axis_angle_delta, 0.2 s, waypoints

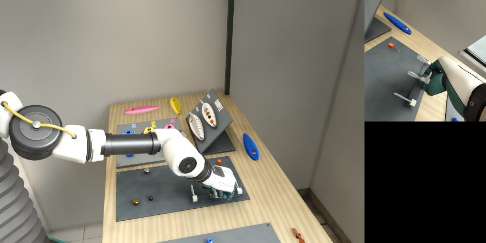R 393 -699 18, 9 10 -99, 73 -68 0, 1, tips 16 35 122, 17 58 124, 6 43 72, -10 40 64, -21 39 57. Base. Camera -148 -978 646, 69 49 -53, 56 -83 -4

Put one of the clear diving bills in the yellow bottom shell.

position: 0.0 0.0 -0.2; gripper: 0.5; thumb: -0.1 -0.1 0.1; index: -0.1 0.1 0.1; middle: 0.0 0.0 0.1; ring: 0.0 0.0 0.1; little: 0.0 0.0 0.1
base: 0.0 0.0 0.0
